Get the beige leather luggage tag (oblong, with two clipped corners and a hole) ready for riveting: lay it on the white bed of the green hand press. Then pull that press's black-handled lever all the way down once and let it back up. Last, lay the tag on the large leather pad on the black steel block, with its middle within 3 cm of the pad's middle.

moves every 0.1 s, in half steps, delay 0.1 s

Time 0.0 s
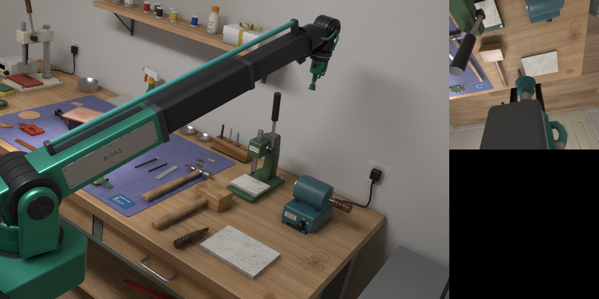C525 R590613617500600500580500440040e571574602

hold
R485506504
R463516508
R438526513
R420534518
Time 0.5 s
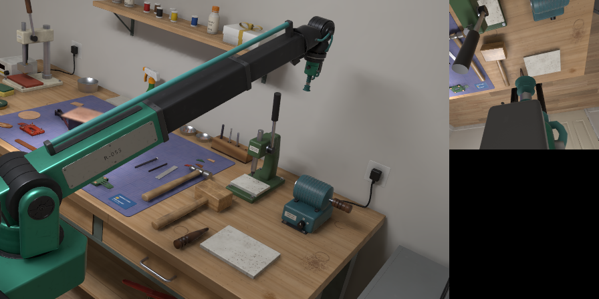C525 R582616619500600500580500440040e564577604

R408540521
R403542521
R405540522
R405538522
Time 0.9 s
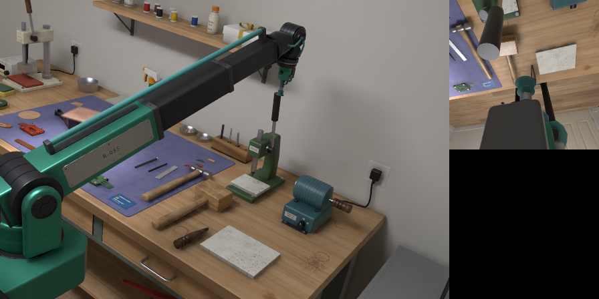C525 R561626624500600500580500440040e544585607

R405538522
R403540521
R405542522
R408540521
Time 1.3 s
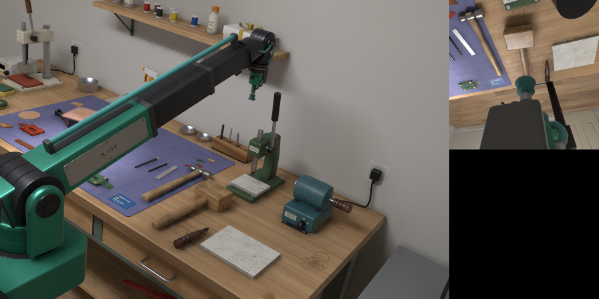C525 R540634628500600500580500440040e525594610

R406540520
R403540521
R405540522
R406540523
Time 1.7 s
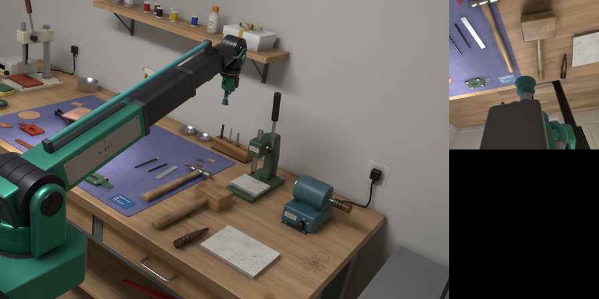C525 R519643633500600500580500440040e506602613

R405540522
R404540519
R406540520
R405542522
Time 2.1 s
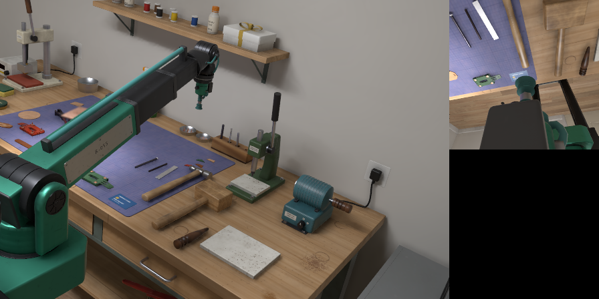C525 R498652637500600500580500440040e487610616

R405540522
R406540520
R406540520
R405538522
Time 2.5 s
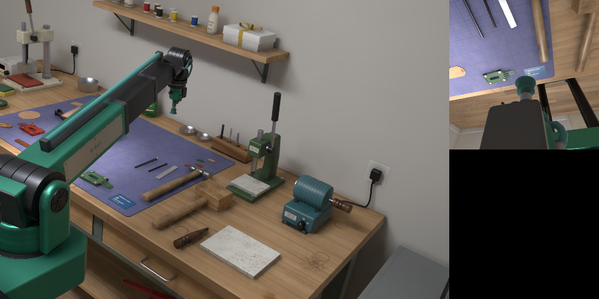C525 R477661642500600500580500440040e469618619

R405540522
R406540520
R405540522
R405540522
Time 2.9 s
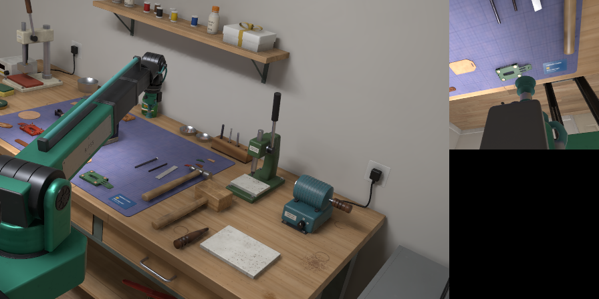C525 R456670647500600500580500440040e450625623

R405540522
R408538521
R406542520
R406542520
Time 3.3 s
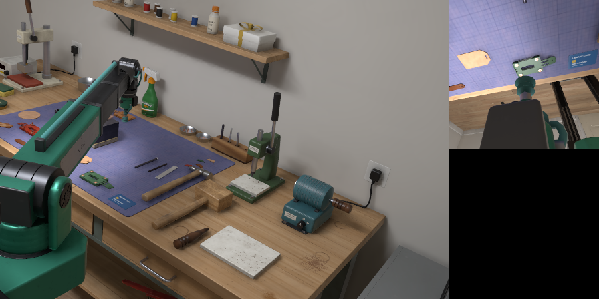C525 R433680652500600500580500440040e433633627

R406544520500498500500
R408548521
R410550521
R413554520
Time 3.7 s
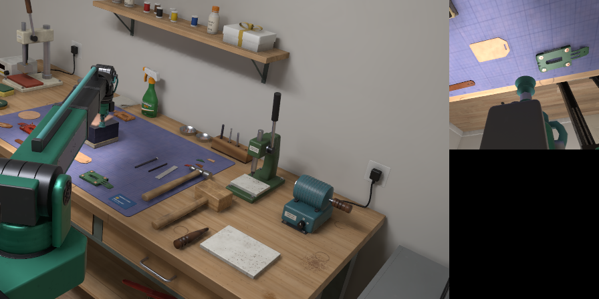C525 R415690656501600500580499441040e415642631

R416556520
R417558518
R429552514
R449540511
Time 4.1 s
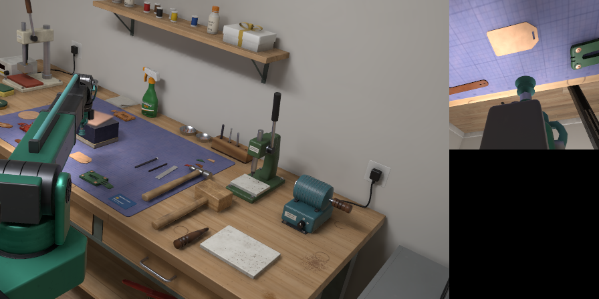C525 R397702660501600500580499441040e400653635

R471522507
R489508502
hold
hold
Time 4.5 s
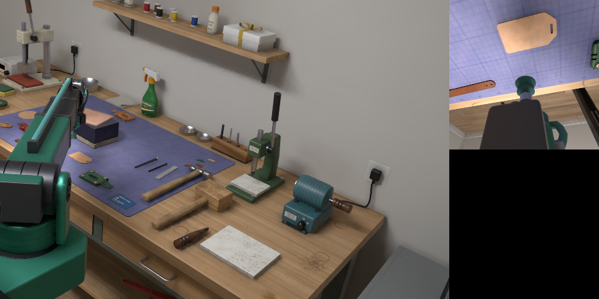C525 R393705661500600500580500441040e396655636

hold
hold
R500520510
R502542521
R502556528
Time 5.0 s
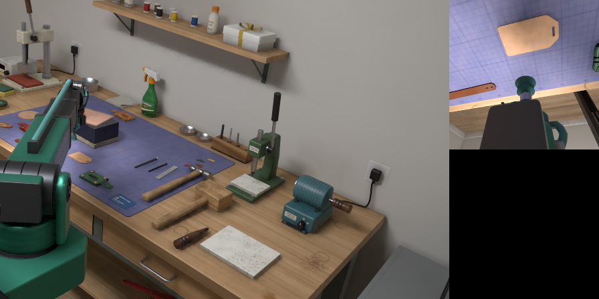C525 R393709663500600500580500441040e396659638

R501562530500500500460
R501558523
R503550514
R501536506
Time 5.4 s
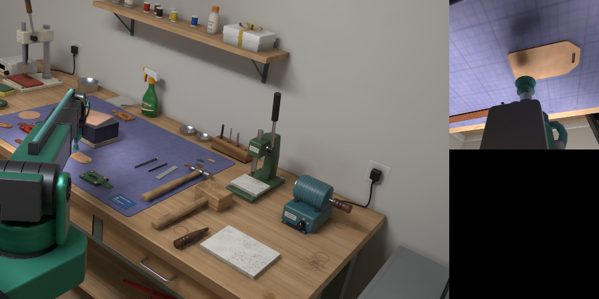C525 R394722668500600500580500441000e397670643

R499526502
R500522500
R500518500
R500510500
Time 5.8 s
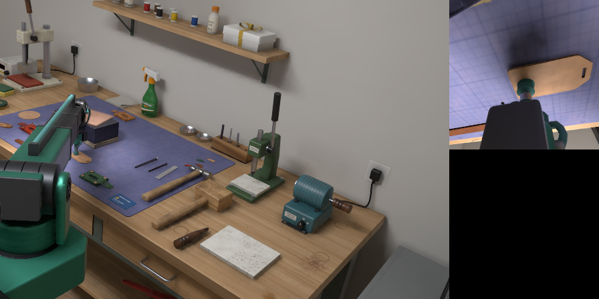C525 R394726668500600500580500441000e397674643

R500506500
R500494500
R503476499
R508454498
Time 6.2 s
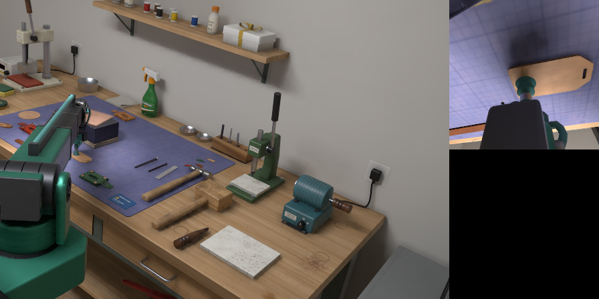C525 R394724668500600500580500441000e397672643

R514442497
R513444499
R510456500
R506476499
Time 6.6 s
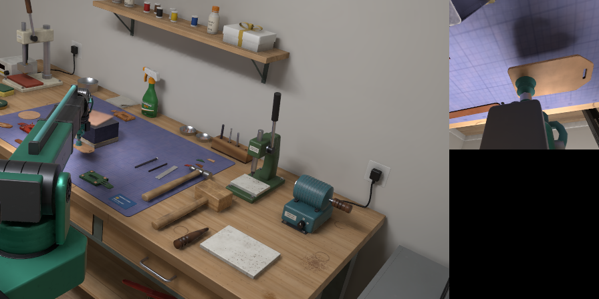C525 R397713668500600500580500441000e399662643

hold
hold
R523490499
R549478495
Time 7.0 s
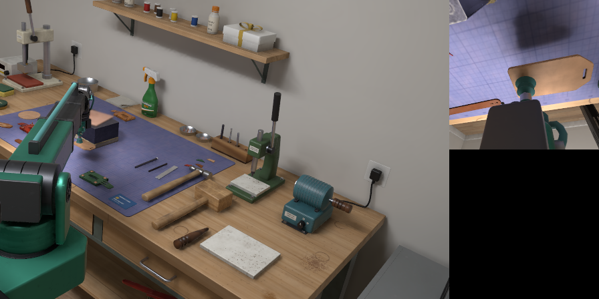C525 R398711668500600500580500441000e401661643

R575468493498500499500
R591464492497500498500
R598468492
R599470490498500496500
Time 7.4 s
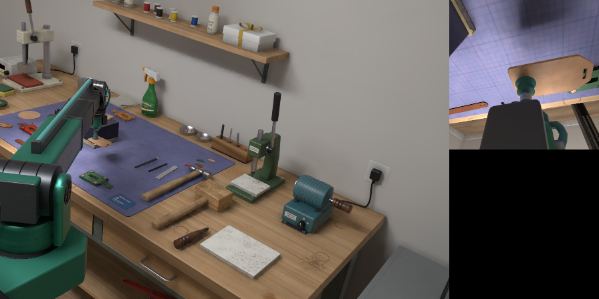C525 R417704666501600499580498441000e417655642

R602474490
R602478490498500496500
R602484490498500496500
R602488493498500496500
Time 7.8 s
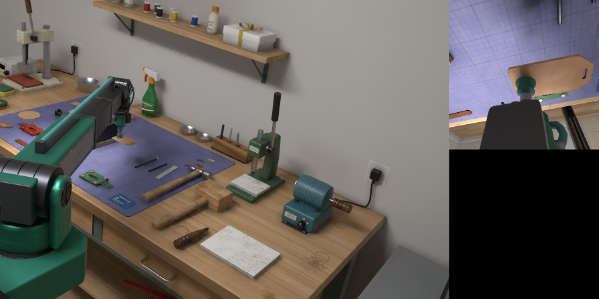C525 R440699664504600497580495441000e435651640

R605492492
R603496491498500496500
R604498489
R603498491498500496500
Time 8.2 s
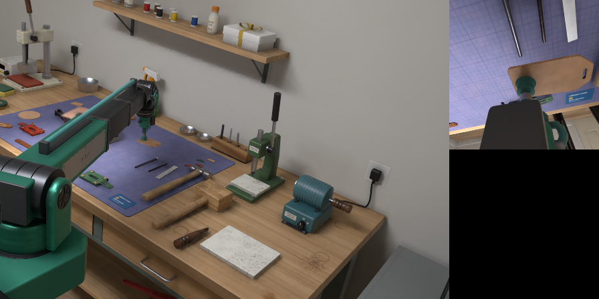C525 R463698662506600496580493441000e454650639

R603500491
R603500491497500498500
R603500491498500496500
R603500491498500496500
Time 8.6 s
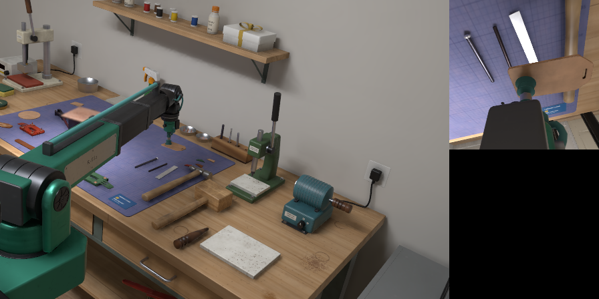C525 R486698660508600494580490441000e474650639

R604502489498502496500
R604502489498502496500
R603502491498500496500
R606502491
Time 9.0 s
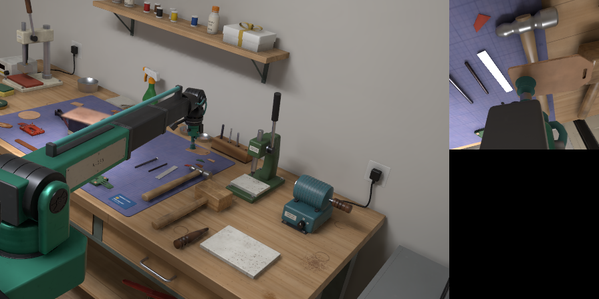C525 R512699657510599492579487440000e493650639

R602504490497500498500
R599504490
R577502495499500497500
R557500495499500497500
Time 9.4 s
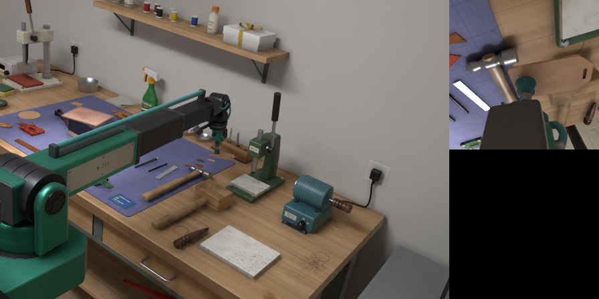C525 R530699656511599491579486441000e511651639

R528500498
hold
hold
R498500499
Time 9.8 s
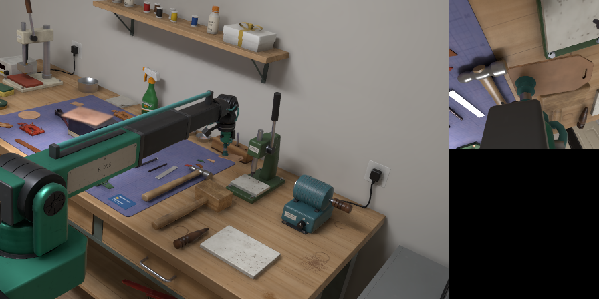C525 R533699656512599491579485441000e514651639

R500504500
R509522501502500501500
R516542501502500504500
R523558501504500505500
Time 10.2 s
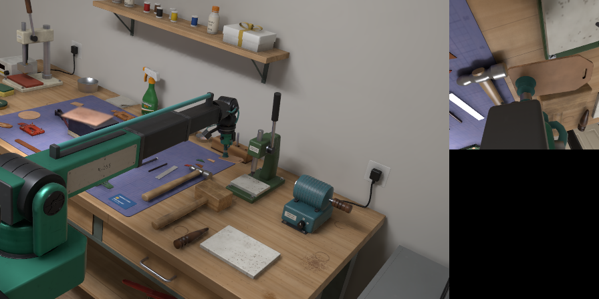C525 R535704656511599492579486441000e517655638

R526564501504500505500
R532554496
R538538490500500500500
R539522486498500496500
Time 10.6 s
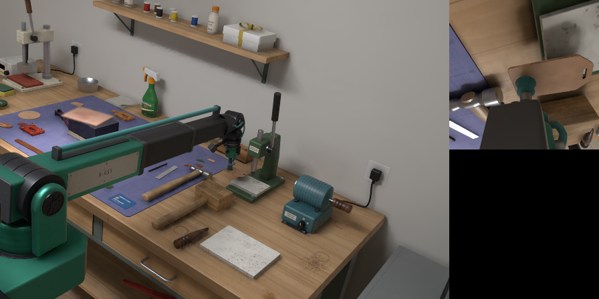C525 R542715655509599493580489440000e524665637

R540510484496500492500
R536506483496500492500
R530510484496500495500
R518514491497500498500
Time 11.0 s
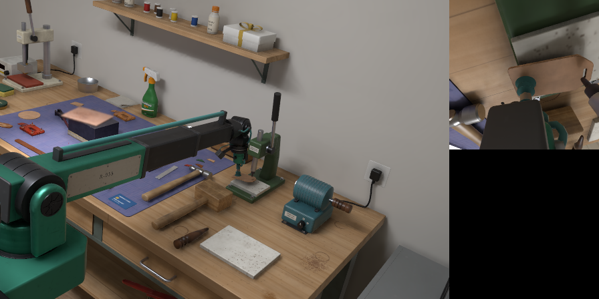C525 R550718651513599490579484441000e529668636

R509516497498500499530
R504512498
hold
R503512499
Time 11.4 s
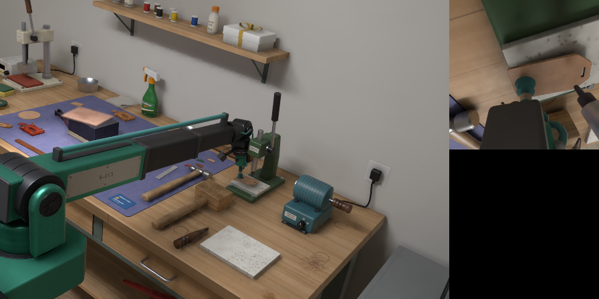C525 R551720651513599490579483441040e530669635

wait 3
R499502502
hold
hold
R495486504
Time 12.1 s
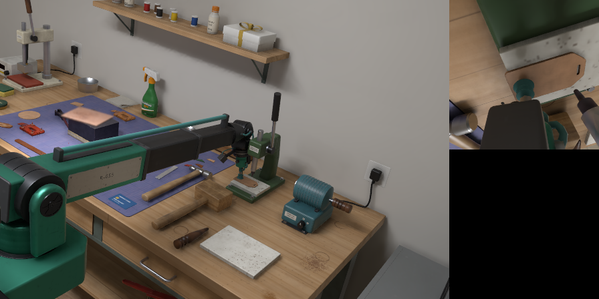C525 R551720651514599490579483441040e530670635

R487466508502500501500
R475442512505500506500
R465424512508500513500
R463408511510500514500
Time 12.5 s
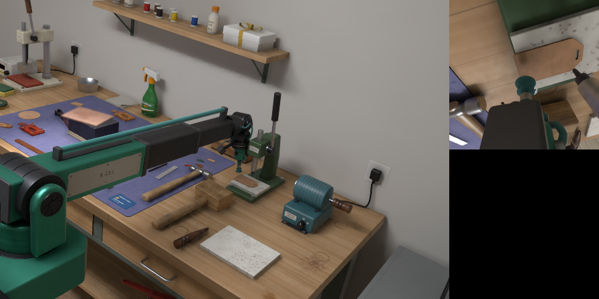C525 R546708653509599493579489440040e527659636

R470402508509500511500
R484394506506500509500
R497394501504500505500
R505394496
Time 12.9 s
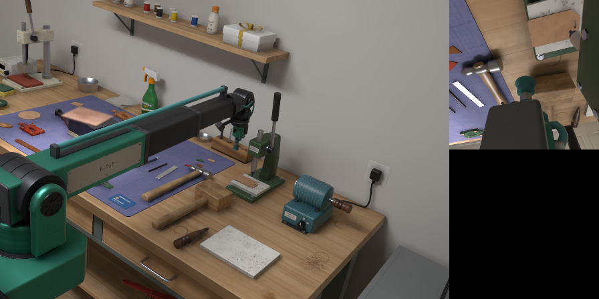C525 R542686654502600498580497440040e527639634

R508392496501500503500
R508392498
R508396498502500501500
R508392496
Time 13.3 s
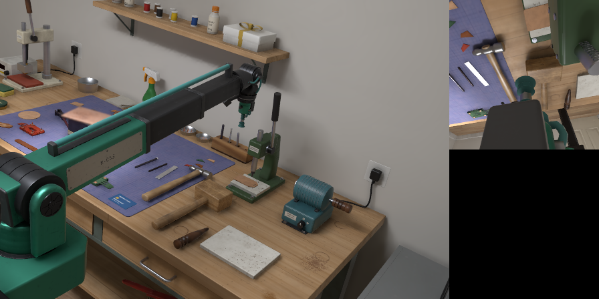C525 R544659653501600499580499440040e529617634

R509394494
R519398494501500503500
R532410493
R557434488
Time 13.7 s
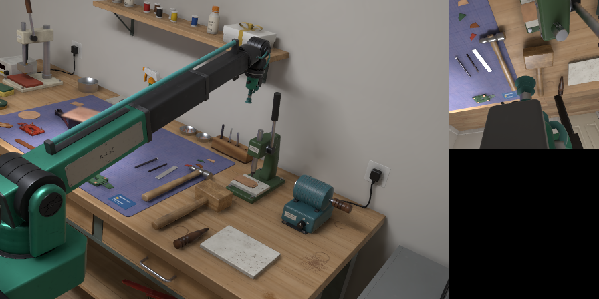C525 R548640652500600500580500440040e533598633

R579456481
R587476475
R583488472
R566494468
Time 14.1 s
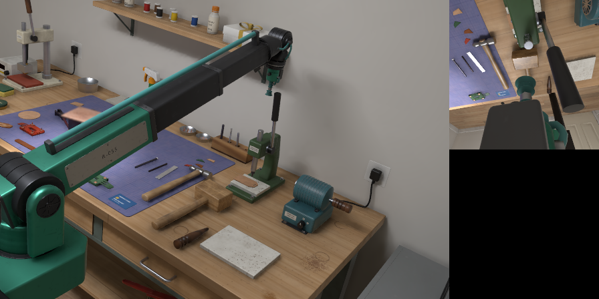C525 R566633647500600500580500440040e550591629

R548498470
R524500483
hold
R500500500
